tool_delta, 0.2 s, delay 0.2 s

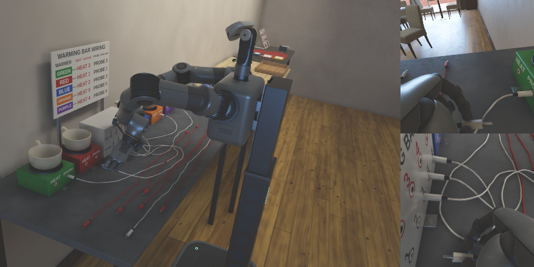R -252 792 1454, -48 86 -16, 63 47 62, 0, tips 16 34 108, 25 54 109, 6 46 63, -14 44 56. L -285 753 1207, -44 89 10, 3 -9 100, 0, tips 16 -33 108, 24 -53 110, 6 -45 64, -14 -43 57. Base. Camera 827, 5 41 91, 99 -13 0

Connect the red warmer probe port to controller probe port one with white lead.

R523493510494490505500t504511495i499489492m500500500r500500500 L500500500t503487494i499512492m500500500r500500500 B500500500
